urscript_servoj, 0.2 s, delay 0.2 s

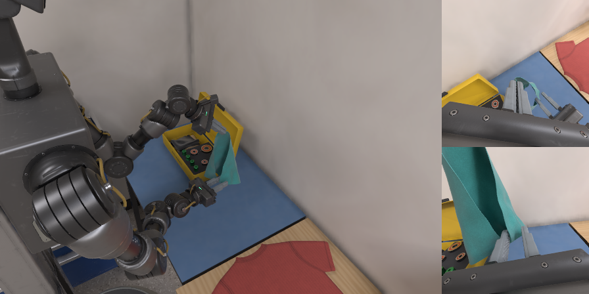R joints 14 -6 -66 61 54 -4 20, 558 41 168, 98 15 -9, 15 -99 0, 24. L joints 20 -8 -14 118 -10 -95 -23, 584 94 373, 68 -20 -71, -60 -72 -36, 1. Torso joints 931. Base. Camera 88 -672 1072, 41 64 -65, 85 -52 3
servoj([0.2476, -0.1113, -1.1534, 1.0611, 0.9395, -0.0627, 0.3528]) # right
rq_move(199) # right
servoj([0.3548, -0.1379, -0.2375, 2.0563, -0.1756, -1.6509, -0.4087]) # left
rq_move(252) # left
set_torso([0.931])
set_base([0.000, 0.000, 0.0000])

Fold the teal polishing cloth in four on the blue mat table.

servoj([0.2902, -0.1020, -1.2387, 1.0263, 0.9895, -0.1142, 0.4229]) # right
servoj([0.3535, -0.1373, -0.2381, 2.0559, -0.1761, -1.6492, -0.4089]) # left
rq_move(255) # left
set_base([0.000, 0.000, 0.0001])
